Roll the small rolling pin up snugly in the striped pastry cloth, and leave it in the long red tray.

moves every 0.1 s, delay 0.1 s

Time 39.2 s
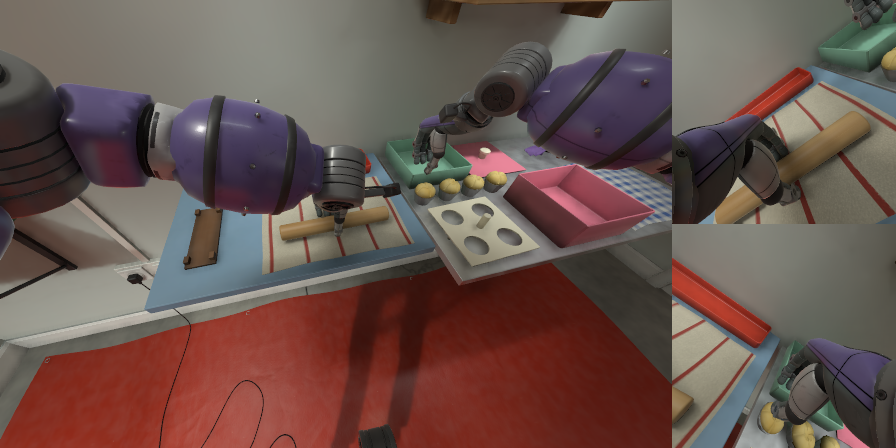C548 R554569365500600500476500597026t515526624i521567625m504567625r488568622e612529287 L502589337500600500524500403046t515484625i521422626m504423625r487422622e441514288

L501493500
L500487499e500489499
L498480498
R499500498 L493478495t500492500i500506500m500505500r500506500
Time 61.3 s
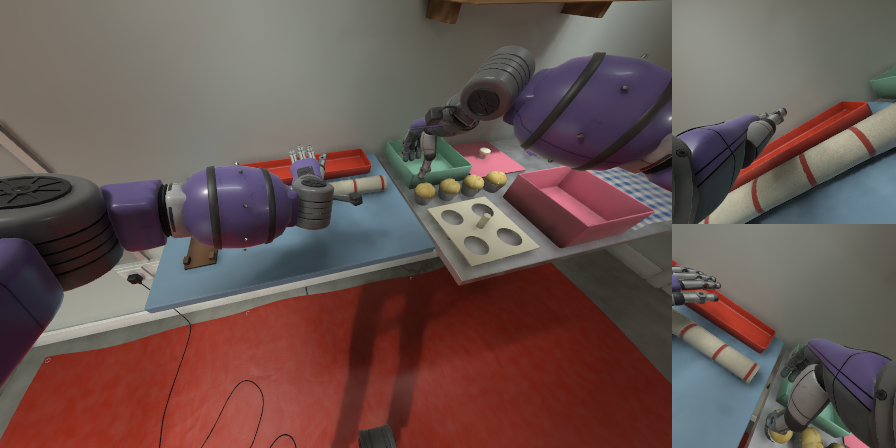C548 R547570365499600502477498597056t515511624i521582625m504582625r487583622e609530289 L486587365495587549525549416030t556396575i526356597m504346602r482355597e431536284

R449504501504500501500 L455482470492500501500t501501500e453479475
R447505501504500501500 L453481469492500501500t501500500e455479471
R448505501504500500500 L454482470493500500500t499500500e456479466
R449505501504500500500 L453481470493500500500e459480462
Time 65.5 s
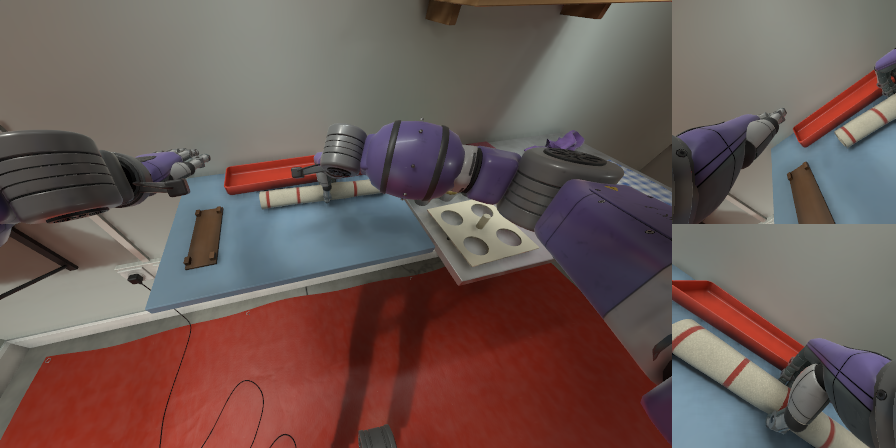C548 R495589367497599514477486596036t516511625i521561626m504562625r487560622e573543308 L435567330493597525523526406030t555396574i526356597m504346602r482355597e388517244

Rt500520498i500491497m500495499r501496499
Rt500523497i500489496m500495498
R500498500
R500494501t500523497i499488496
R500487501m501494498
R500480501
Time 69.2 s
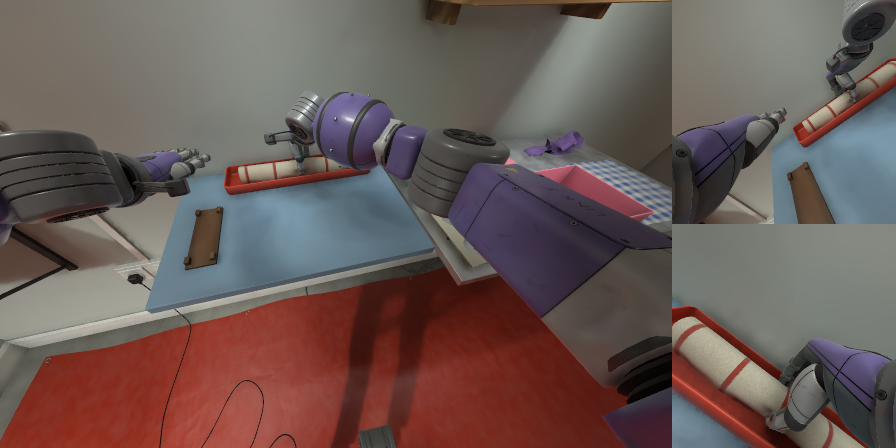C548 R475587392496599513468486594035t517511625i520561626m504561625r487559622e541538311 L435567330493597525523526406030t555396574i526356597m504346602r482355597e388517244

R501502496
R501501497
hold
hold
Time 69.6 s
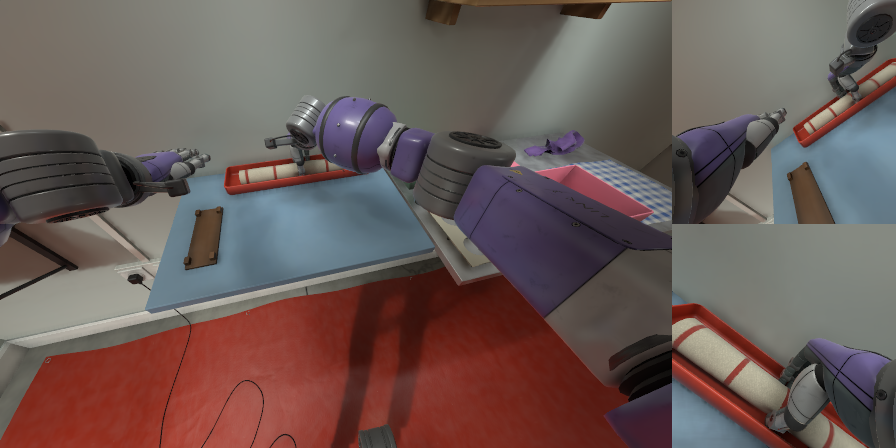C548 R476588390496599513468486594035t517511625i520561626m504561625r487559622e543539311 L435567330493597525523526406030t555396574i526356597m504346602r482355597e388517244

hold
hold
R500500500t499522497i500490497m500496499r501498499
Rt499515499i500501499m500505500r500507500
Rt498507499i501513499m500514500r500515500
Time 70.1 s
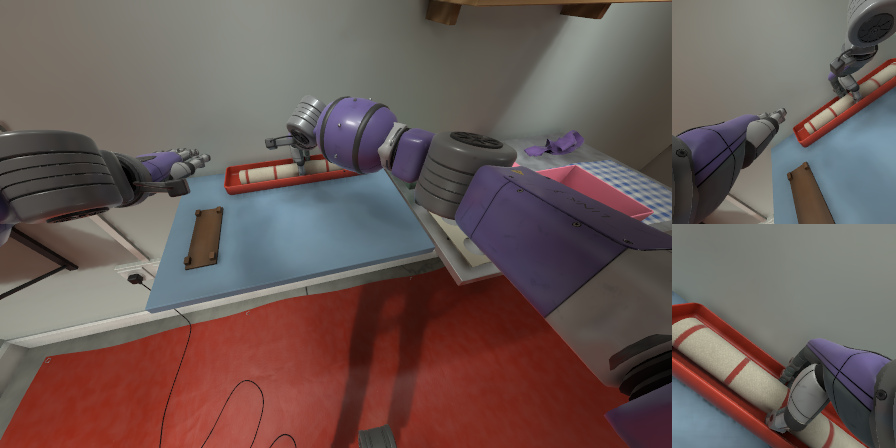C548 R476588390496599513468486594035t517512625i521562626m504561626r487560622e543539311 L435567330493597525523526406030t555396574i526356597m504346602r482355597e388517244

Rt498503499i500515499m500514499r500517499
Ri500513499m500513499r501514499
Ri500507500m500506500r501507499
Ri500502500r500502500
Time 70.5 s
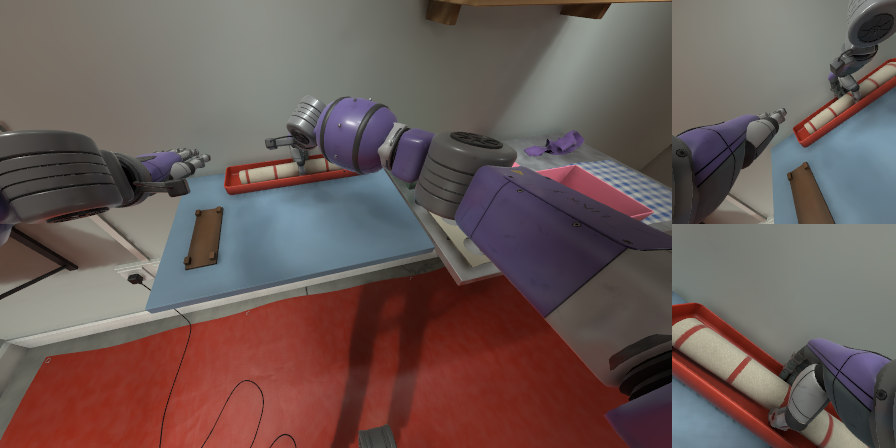C548 R476588390496599513468486594047t515516624i521578625m504578625r488578622e543539311 L435567330493597525523526406030t555396574i526356597m504346602r482355597e388517244

Ri500499500
R500499501
R500496501
R500491500
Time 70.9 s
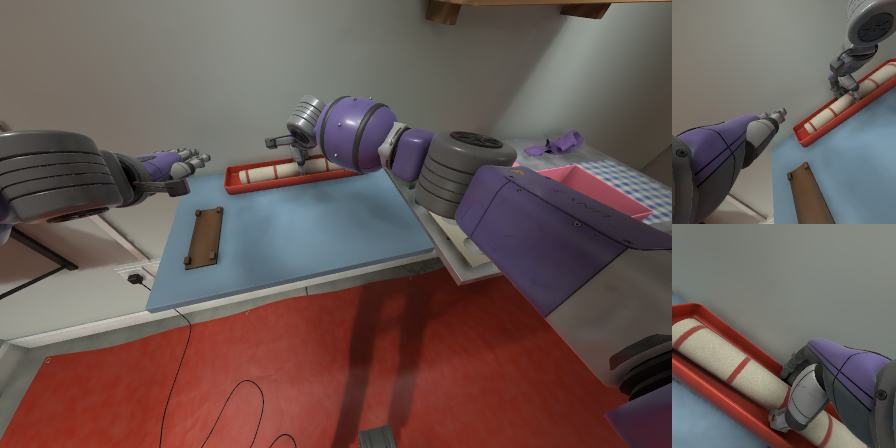C548 R476588390496599513468486594048t515515624i521578625m504578625r487579622e543539311 L435567330493597525523526406030t555396574i526356597m504346602r482355597e388517244

R500485500
R502481498
R505478496
R511477491t500494501i500506500m500506500r500506500
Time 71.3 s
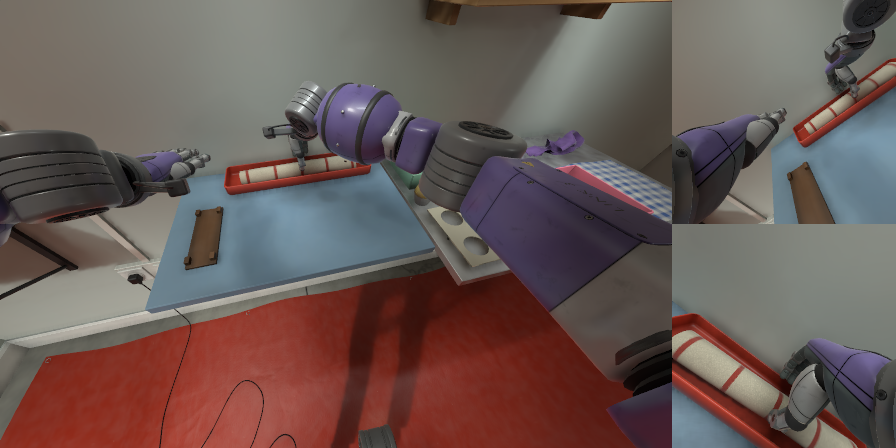C548 R477581390496599513468486594048t515516624i521578625m504578625r487579622e544536312 L435567330493597525523526406030t555396574i526356597m504346602r482355597e388517244

R518479484500501500500t500489501i500511500m500511500r500511500
R526480478500502501500
R534482473499503501500
R538484469499503500500
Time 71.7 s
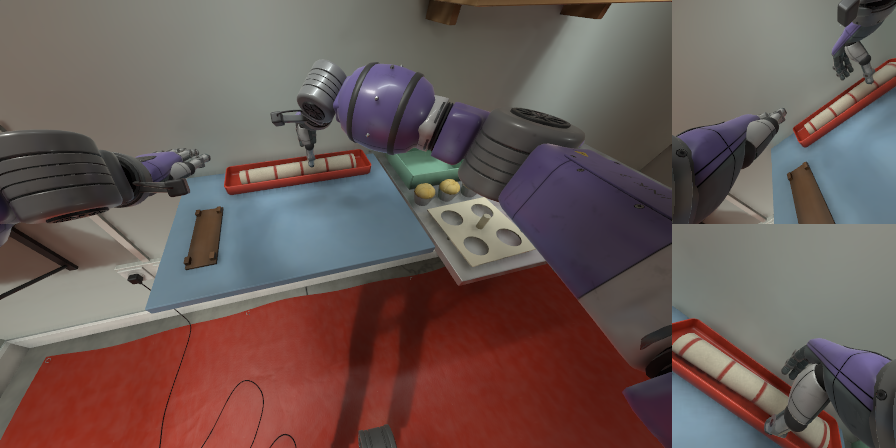C548 R486572382495599514470485594068t515506625i521589625m504589625r487589622e557533313 L435567330493597525523526406030t555396574i526356597m504346602r482355597e388517244

R539484468499503500500
R536485469499503500500
R532487473
R525490479499502499500
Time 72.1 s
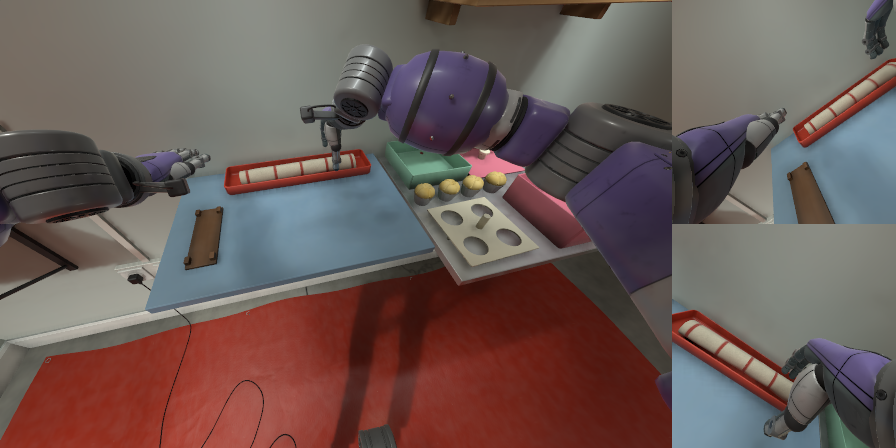C548 R502565369496599514475485596070t515504625i521589625m504589625r487590622e577531309 L435567330493597525523526406030t555396574i526356597m504346602r482355597e388517244

R517493486
R509497492
R504499497
hold
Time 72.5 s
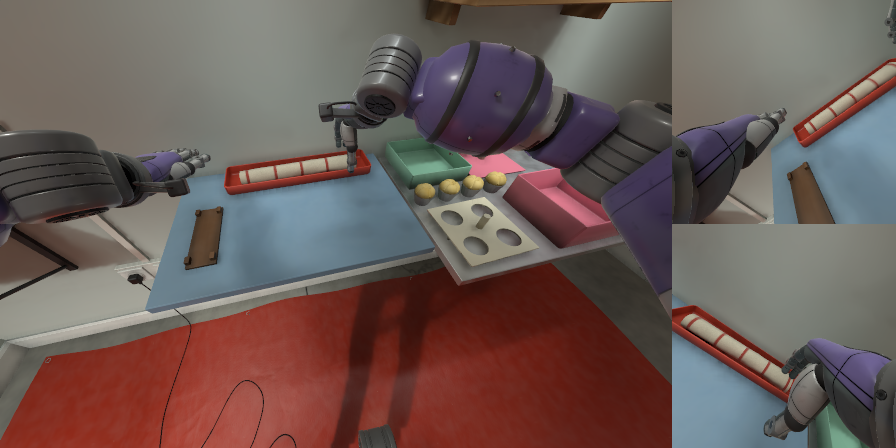C548 R508563364496599514476486596070t515504625i521589625m504589625r487590622e586529306 L435567330493597525523526406030t555396574i526356597m504346602r482355597e388517244

hold
hold
hold
hold
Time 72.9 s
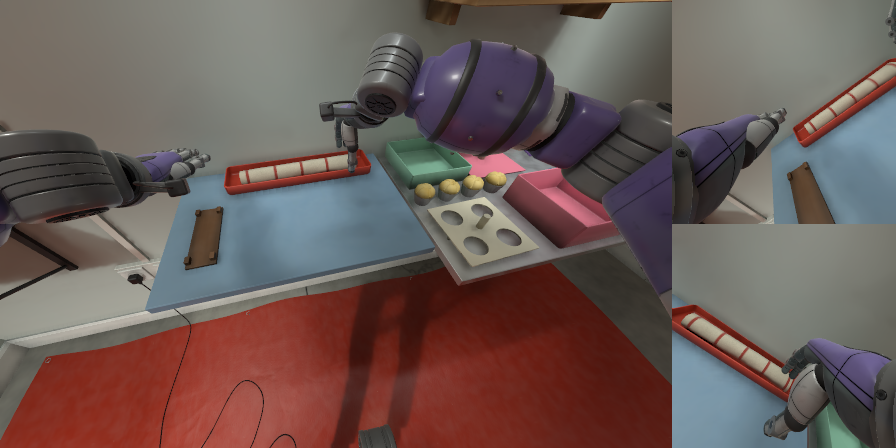C548 R508563364497599513476486596070t515504625i521589625m504589625r487590622e586529306 L435567330493597525523526406030t555396574i526356597m504346602r482355597e388517244

hold
hold
hold
hold
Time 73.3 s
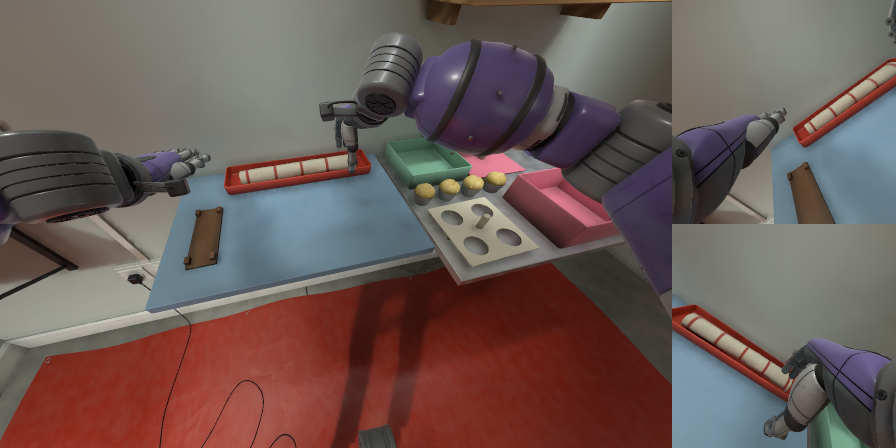C548 R508563364497599513476486596070t515504625i521589625m504589625r487590622e586529306 L435567330493597525523526406030t555396574i526356597m504346602r482355597e388517244

done
